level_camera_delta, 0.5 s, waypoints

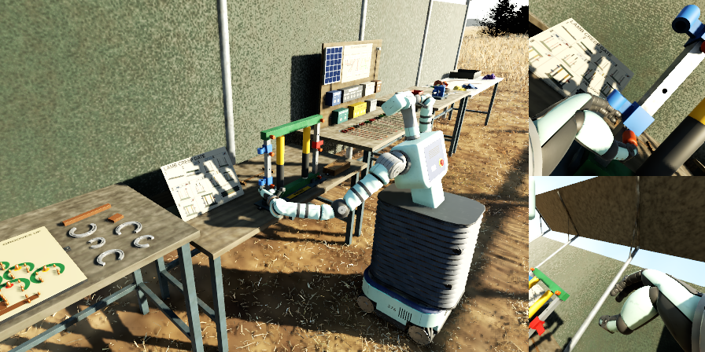R 795 416 1998, -88 47 -10, -47 -88 8, 33, tips 13 16 104, 20 62 105, 5 62 105. L 13 759 1549, 27 0 96, 96 6 -27, 48, tips 13 -9 105, 20 -69 106, 5 -70 105. Base. Camera 883, -1 41 91, 100 2 0

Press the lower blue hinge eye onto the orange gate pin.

R501500500500500500501t500500500i500500500m500500500 L502505497500500501504t500501500i502495500m500499500 B500500500
